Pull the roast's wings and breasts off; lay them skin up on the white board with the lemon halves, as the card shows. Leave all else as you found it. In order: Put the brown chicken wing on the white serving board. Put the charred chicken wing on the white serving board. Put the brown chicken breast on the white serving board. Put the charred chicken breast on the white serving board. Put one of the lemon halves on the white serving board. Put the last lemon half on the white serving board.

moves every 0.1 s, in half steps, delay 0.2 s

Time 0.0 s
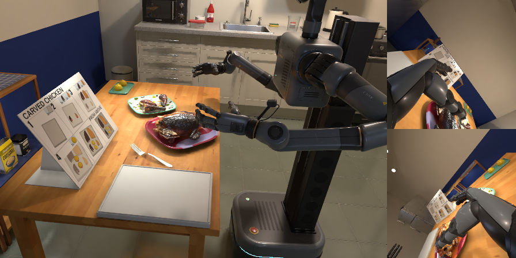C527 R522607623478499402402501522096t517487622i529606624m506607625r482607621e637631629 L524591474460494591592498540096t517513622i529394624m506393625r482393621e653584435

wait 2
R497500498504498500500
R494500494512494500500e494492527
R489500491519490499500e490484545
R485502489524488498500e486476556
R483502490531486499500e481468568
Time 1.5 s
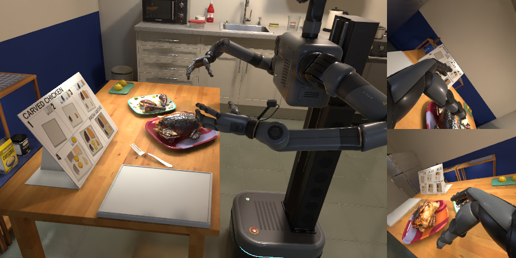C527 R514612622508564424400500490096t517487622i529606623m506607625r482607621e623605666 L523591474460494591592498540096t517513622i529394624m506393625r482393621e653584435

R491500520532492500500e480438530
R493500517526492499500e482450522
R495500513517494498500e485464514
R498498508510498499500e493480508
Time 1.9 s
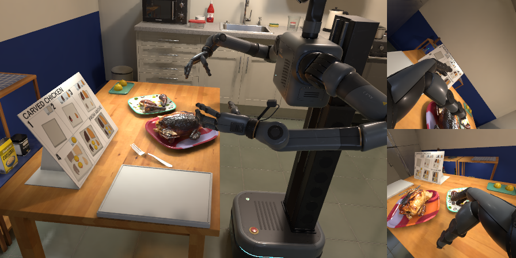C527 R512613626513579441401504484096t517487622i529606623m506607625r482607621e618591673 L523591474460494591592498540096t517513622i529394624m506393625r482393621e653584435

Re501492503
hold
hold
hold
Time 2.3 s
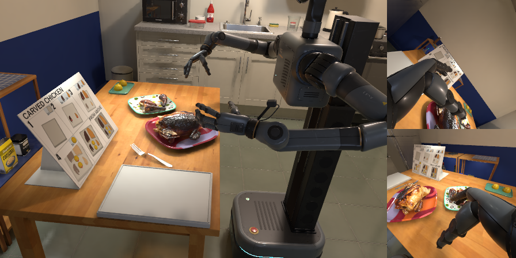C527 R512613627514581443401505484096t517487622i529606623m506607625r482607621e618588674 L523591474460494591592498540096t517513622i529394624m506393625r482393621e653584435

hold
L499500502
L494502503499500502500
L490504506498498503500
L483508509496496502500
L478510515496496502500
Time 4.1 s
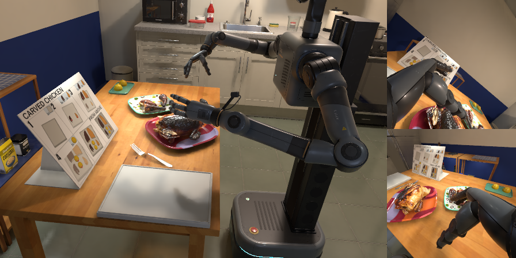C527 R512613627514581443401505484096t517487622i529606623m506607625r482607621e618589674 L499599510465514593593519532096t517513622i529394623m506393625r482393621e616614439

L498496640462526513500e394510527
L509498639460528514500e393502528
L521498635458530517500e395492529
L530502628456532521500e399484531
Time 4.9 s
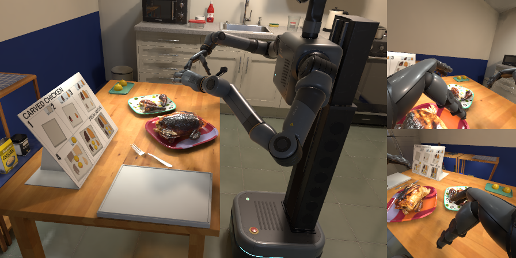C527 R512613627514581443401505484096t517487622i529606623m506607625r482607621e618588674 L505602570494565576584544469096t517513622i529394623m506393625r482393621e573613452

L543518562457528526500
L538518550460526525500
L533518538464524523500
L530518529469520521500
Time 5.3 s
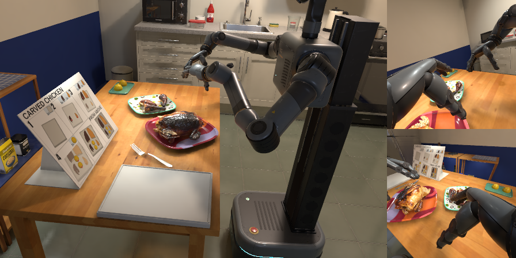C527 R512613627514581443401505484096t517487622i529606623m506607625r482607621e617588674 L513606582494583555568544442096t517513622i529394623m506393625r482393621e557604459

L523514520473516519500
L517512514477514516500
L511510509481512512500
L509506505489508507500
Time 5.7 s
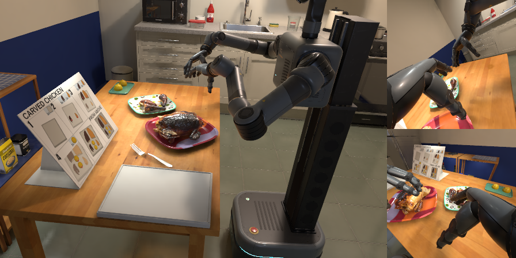C527 R512613627514581443401505484096t517487622i529606623m506607625r482607621e617588674 L519611588485593535551537422096t517513622i529394623m506393625r482393621e550598464

L503504502494504503500
L502500501
hold
hold
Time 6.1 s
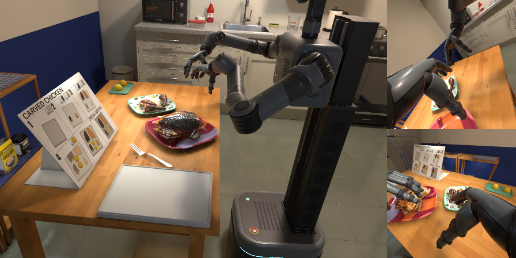C527 R512613627514581443401505484096t517487622i529606623m506607625r482607621e617588674 L520612588483594529546534418096t517513622i529394623m506393625r482393621e548596466

hold
B500500503
B499500510
B498500520
L499500497 B497500531
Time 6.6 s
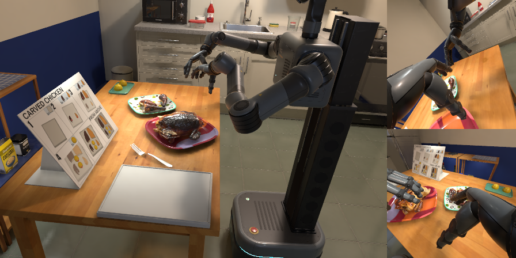C527 R512613626514581443402505483096t517487622i529606623m506607625r482607621e616588674 L520612587483594529547534419096t517513622i529394623m506393625r482393621e549596465

R499498497 L500500496 B496500539
B496500547
R499500497 B495500554
B494500561
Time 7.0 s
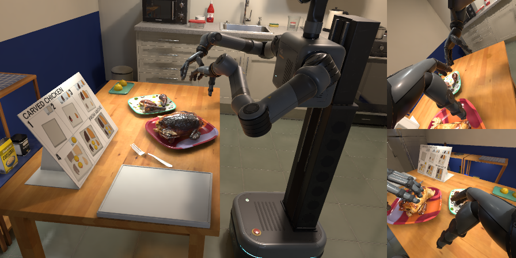C527 R505613612520581445404505472096t517487622i529606623m506607625r482607621e604588672 L518612575480594527556534424096t517513622i529394623m506393625r482393621e560596457

L501500498500498500500 B493500567
R501498498 B493500573
B493499577
B492499580
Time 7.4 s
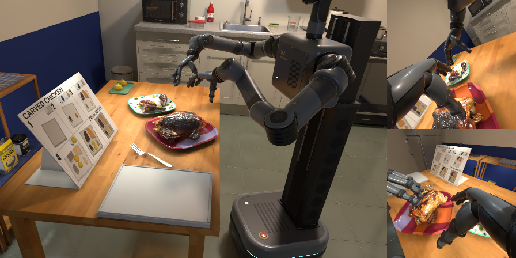C527 R499613591529581449410505457096t517487622i529606623m506607625r482607621e584588664 L517612556476594523568534435096t517513622i529394623m506393625r482393621e582596445

B492499582
B492499584
B492499584
R501500498 B492499582
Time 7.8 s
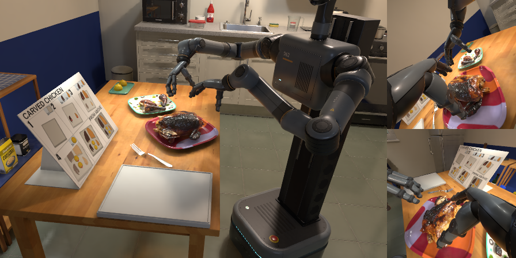C527 R496613558541581457423505437096t517487622i529606623m506607625r482607621e560588650 L522612529471594517582534453096t517513622i529394623m506393625r482393621e612596437

B492499579
L500498500 B493499576
B493499572
B494499566
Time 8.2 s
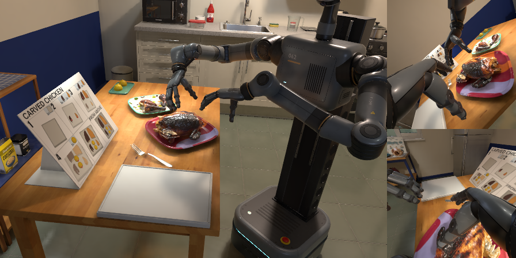C527 R501613526550581468440505420096t517487622i529606623m506607625r482607621e541588631 L534612504467594509591534474096t517513622i529394623m506393625r482393621e643596436

R499500502 B494499560
B495500552
L499500502 B496500544
R499500502 B497500537
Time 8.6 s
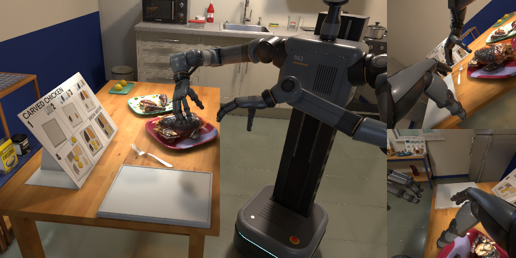C527 R510613502555581479457505410096t517487622i529606623m506607625r482607621e531588613 L547612486466594503594534492096t517513622i529394623m506393625r482393621e666596440

R499500502 B497500529
L499500502 B498500519
R501500503 B499500509
R498500503 L499500502500502500500 B504500503
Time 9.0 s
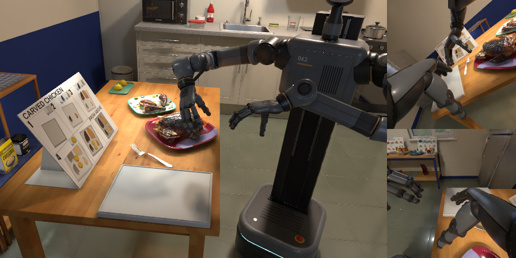C527 R517613490557581484466505406096t517487622i529606623m506607625r482607621e526588604 L555612478466594499594534502096t517513622i529394623m506393625r482393621e676596444

B514500501
L498502496500500500500 B528500503
B541500505
B551500507
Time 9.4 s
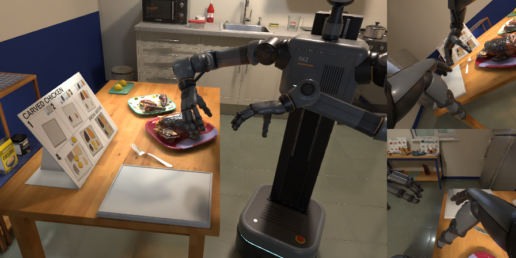C527 R516613487557581484467505406096t517487622i529606624m506607625r482607621e524589599 L554611475466594499594534502096t517513622i529394623m506393625r482393621e674596439

B558500508
L500500500 B562501509
B561501509
B556500506
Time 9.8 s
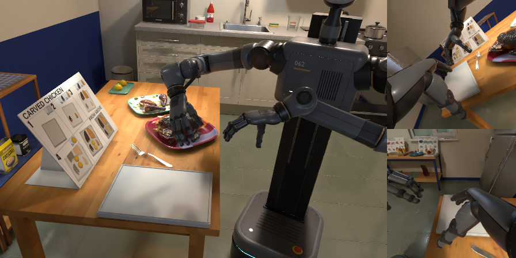C527 R505613460557581486469505405096t517487622i529606623m506607625r482607621e511589575 L543612449466594498594534505096t517513622i529394623m506393625r482393621e665596419

B548500503
B538500504
B526500504
B512500501
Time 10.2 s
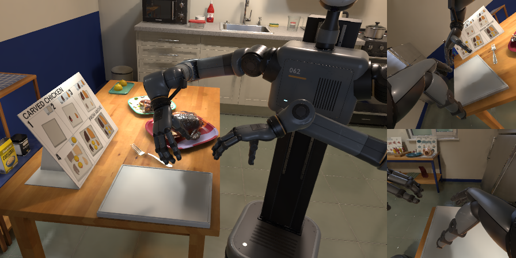C527 R496614439558581487471505404096t517487622i529606623m506607625r482607621e500588555 L534612429466594498594534506096t517513622i529394623m506393625r482393621e656596401

B502500496
B499500487
B499500476
B500500466
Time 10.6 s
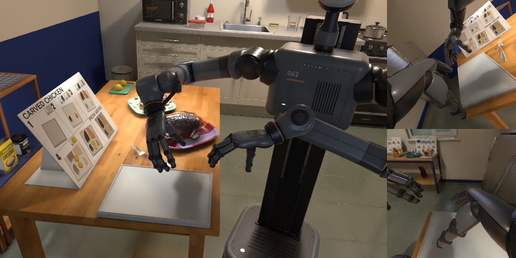C527 R494613438557581487470505405096t517487622i529606623m506607625r482607621e499588553 L533612427466594498594534505096t517513622i529394623m506393625r482393621e654596398

R497502501 L496502500 B500500458
B500500450
B500500443
B500500437
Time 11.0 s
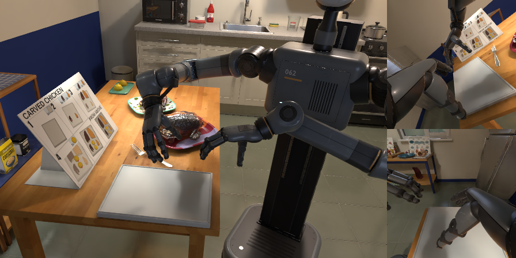C527 R488613450556581481461505408096t517487622i529606623m506607625r482607621e505589567 L524612436466594502594534496096t517513622i529394623m506393625r482393621e641596394

B500500432
L500500500 B500500427
R499500502 B500500423
B499500419
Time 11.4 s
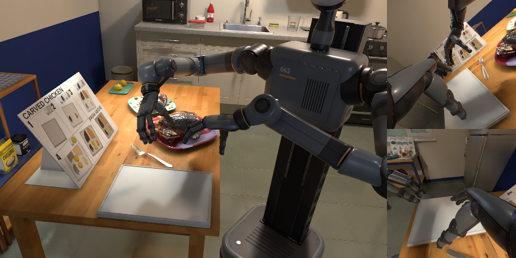C527 R478613480550581469442505419096t517487622i529606623m506607625r482607621e519589588 L511612458467594509591534476096t517513622i529394623m506393625r482393621e617596392

B499500417
B500500417
B500500418
B500500419
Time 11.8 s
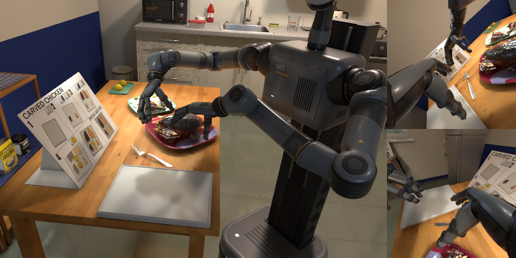C527 R475613510543581459426505433096t517487622i529606623m506607625r482607621e541589609 L503612482470594516584534457096t517513622i529394623m506393625r482393621e590596395

B500500422
B500500426
B500500431
B500500436
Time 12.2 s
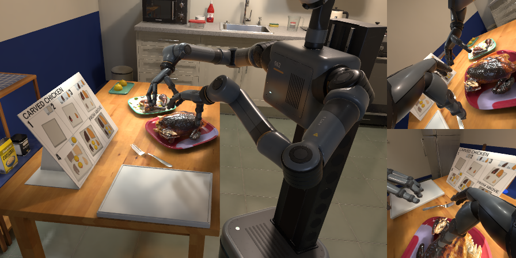C527 R481613547530581449411505455096t517487622i529606623m506607625r482607621e567589624 L500612513475594523570534437096t517513622i529394623m506393625r482393621e564596405

B500500443
B500500451
B500500460
R499498497 B500500468
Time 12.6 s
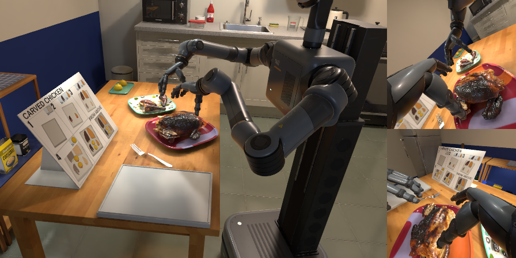C527 R488613568522581445405505469096t517487622i529606623m506607625r482607621e588589631 L502612531479594527559534426096t517513622i529394623m506393625r482393621e547596415

L499500497 B500500477
R499500497 B500500487
R499500497 L499500497
hold
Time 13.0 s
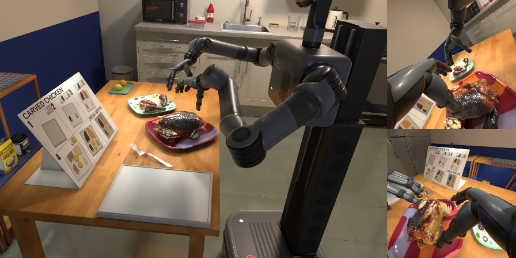C527 R494613580517581444403505478096t517487622i529606623m506607625r482607621e597589632 L504612541481594528552534421096t517513622i529394623m506393625r482393621e540596421

R499500497
hold
hold
hold
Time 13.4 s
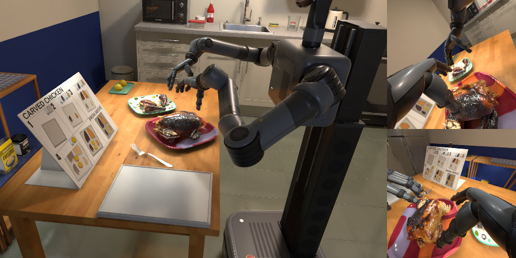C527 R494613579517581444403505478096t517487622i529606623m506607625r482607621e596589632 L504612541481594529552534421096t517513622i529394623m506393625r482393621e540596421

Rm500497500
Rm500480498r501487501
Rm500453484r503461495
Ri500499500m500445461r505440469
Rm500461456r503450452
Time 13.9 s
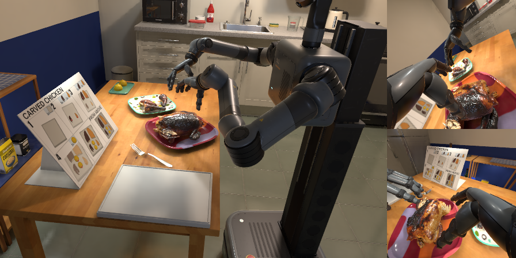C527 R494613579517581444403505478090t517487622i529606623m506582621r484589622e596589632 L504612541481594528552534422096t517513622i529394623m506393625r482393621e540596421

Rm500485469r501476454
Rm500497487
Rm500500496
Rt500503501i500498501
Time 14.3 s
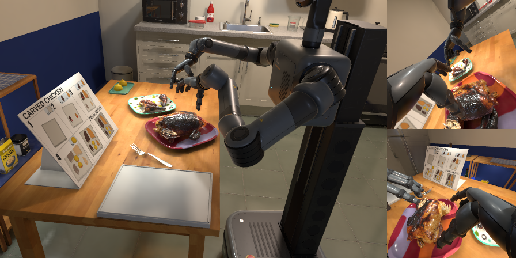C527 R494613579517581444403505478070t517487622i529605624m506544578r487540572e596589632 L504612541481594528552534422096t517513622i529394623m506393625r482393621e540596421

R501506498m500500499 L500510500
R502518497 L500524500
R502536492 L502546501
R503552488 L502570501
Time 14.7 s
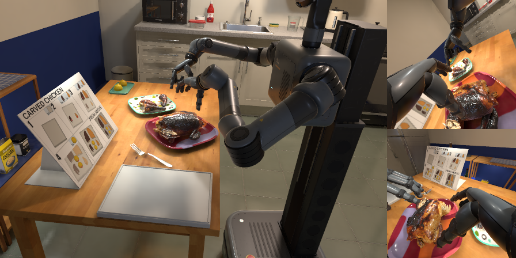C527 R494615579517581444403505478067t517490623i529603624m506544575r487540567e597589632 L504614541481594528552534422096t517513622i529394623m506393625r482393621e541597421

R506566485 L502578501
R506570485 L502574501
R506570485 L502560501
R506568485 L502544501
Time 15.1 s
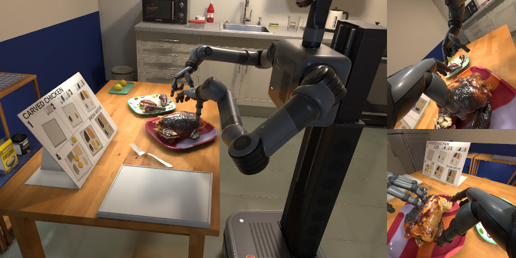C527 R495626576517581444403505478067t517490623i529603625m506544575r487540567e598593631 L504628541481594528552534421096t517513622i529394623m506393625r482393621e546605421

R504554489 L500530500
R502534492 L500524500
R501518494 L500518500
L501516498
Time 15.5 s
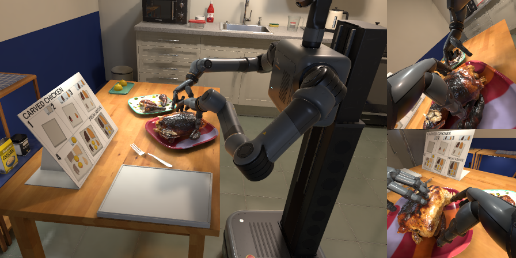C527 R496639574517581443403505478067t517490623i529603625m506544575r487540567e599597629 L504636541481594529552534422096t517513622i529394623m506392624r482393621e549609421

R500502500502498501500 Lm500503501
R499500502 L500514500m500504502
R499500502500500500500 Li500502501m500505502
Lm500506502
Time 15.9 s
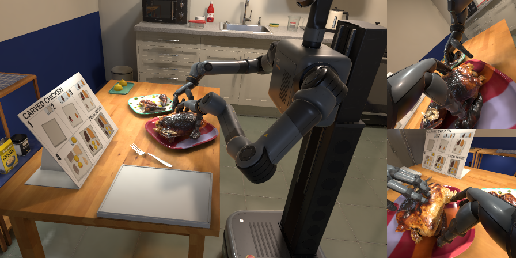C527 R496640573517581444403505477067t517490623i529603625m506544575r487540567e599598629 L505637541480593530551536422096t517513622i529393623m506389624r482392621e550610421

L498512499m500507502
Lm500508502r500501500
Li500503501
R496500502 Lm500509502r500502501
hold
R499502502 Lm500509502
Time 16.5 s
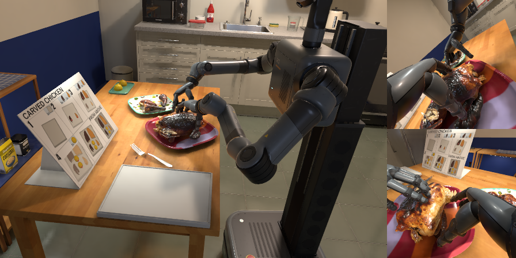C527 R496640573517581444403505478067t517490623i529603625m506544575r487540567e599598629 L505637541480593530551537422096t517513622i529393623m506390624r482393621e550610421

Lm500510502
hold
R499502497 Lm500510502
R500512493 Li500503501m500511502
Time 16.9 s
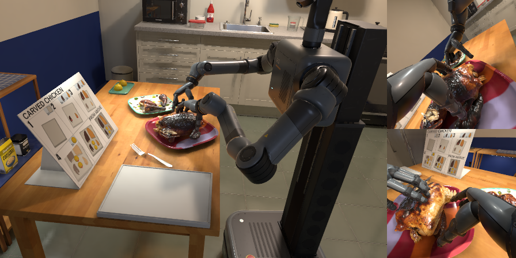C527 R496640573517581444403505478067t517490623i529603625m506544575r487540567e599598629 L504637542479593530551537422096t517513622i529394623m506391624r482393621e550610421

R503524488
R504536481 Lm500511502
R506542478 Lm500512502r500500499
R506540478
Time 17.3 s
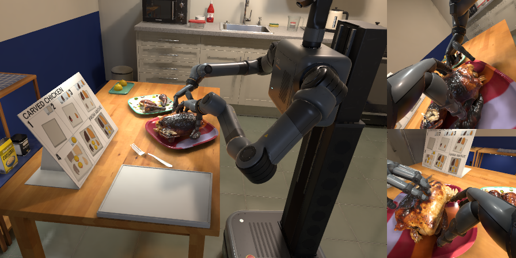C527 R497645571517581444403505477067t517490623i529603625m506544575r487540567e599600628 L504637542479593531551537422096t517513622i529394623m506391624r482394622e550610421

R505534480 Lm500512502
R502522485 Lm500512502r500499500
R502512492 Lm500513502
R502506497 Li500502500
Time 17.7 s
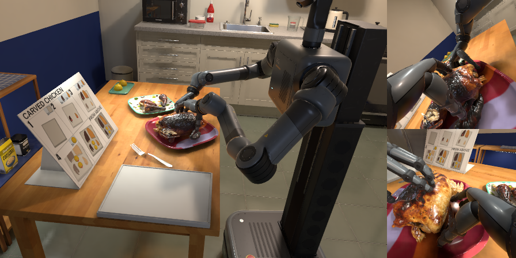C527 R498652567517581444403505477067t517490623i529603625m506544575r487540567e599603626 L504637542479593531551537422096t517513622i529394623m506391624r482393621e550610421

hold
Li500501500m500513503
Li500504502
R497500501t500503501i500495501 Li499506502
Rt500509501i499489501 Lm500514502
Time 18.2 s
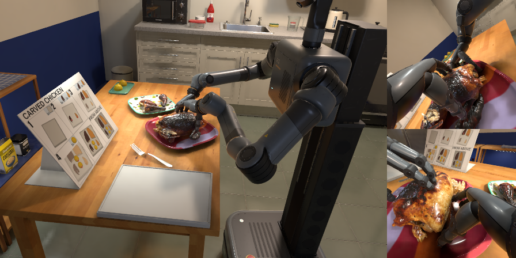C527 R498653566517581444403505478067t517490623i529603625m506544575r487540567e599603626 L504637542479593531551537422096t517513622i529395623m506392624r482393621e550610421

Rt500512501i499488500
Rt500504501i500501500
Rt500505501i500497501m500500499r500500498 Li499506502
Rt500512502i499489502m500500497r500500497 Li499507502
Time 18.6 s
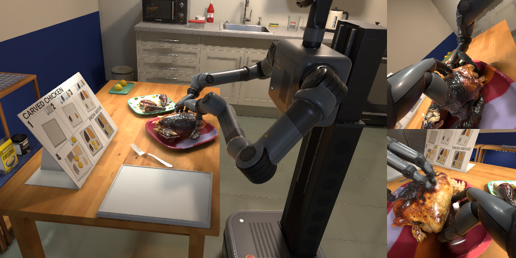C527 R498653566517581444403505478054t517497624i528594625m506544575r487540567e599603626 L504637542479593531551537422096t517513622i529397624m506393625r482393621e550610421

Rt500518502i499482501r500500497
Rm500500497r500500497 Li499506501m500512502
Rm500500497r500500497
Rt501516501m500500497r500500497 Li499507502
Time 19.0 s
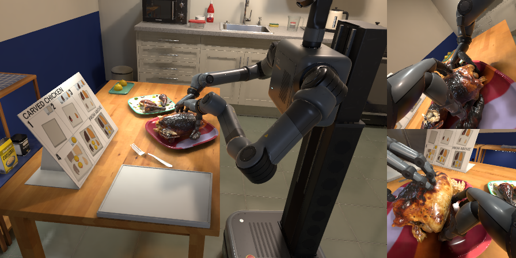C527 R498653566517581444403505478051t517500625i528592626m506544571r487540563e599603626 L504637542479593531551537422096t517513622i529398624m506394625r482393621e550610421

Rm500500497r500500497
Rm500500497r500500497 Lm500511502
Li499508502
Rt501520501i499481500m500500497r500501498
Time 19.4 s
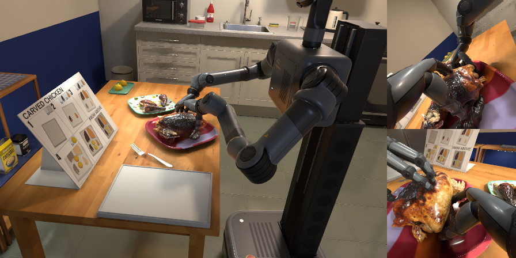C527 R498653566517581444403505478051t517500625i528592626m506544567r487540559e599603626 L504637542479593531551537422096t517513622i529398625m506394625r482393621e550610421

R500496500t501522500i498479499m500500497 Li499507501
R499492502t501523500i498478499
R497490501m500501498r500501499 Lm500510501
R496486502 Li499509502m500509501
R496484502
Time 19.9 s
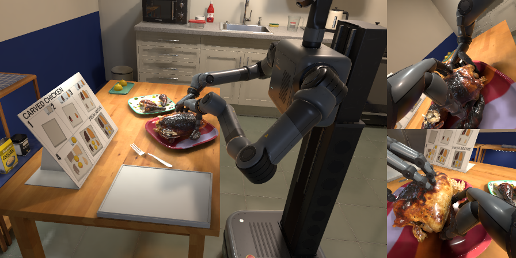C527 R498652566517581444403506478049t516502625i528591626m506545564r487541558e599603626 L504636542479593531551538422096t517513622i528400625m506395625r482393621e550610421

R497488501t503522500i499477499r500501499 Li499510502m500508501
Lm500507501
Rt506522499 Li499510502
hold
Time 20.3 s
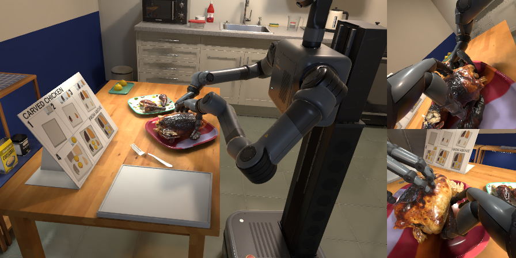C527 R498650567517581444403505478046t514504625i527588626m506545563r486543556e599602626 L504636542479593531551538422096t517513622i528401625m506396625r482393621e550610421

Li499510503m500505502
Ri498478498
R499496497 Li499508501m500504501
R500496496t507514500i499486499
